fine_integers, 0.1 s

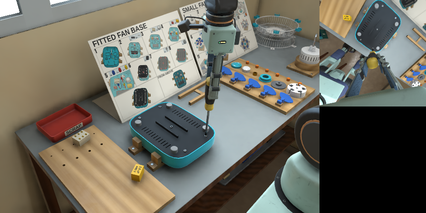R 369 -129 1018, 0 0 -100, 75 -66 0, 31. Base. Camera -25 461 1469, 57 -57 -59, -71 -70 -1
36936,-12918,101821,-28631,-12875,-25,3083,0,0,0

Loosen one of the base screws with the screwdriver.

37077,-13060,101721,-24556,-19682,-63,2176,-5,9,0
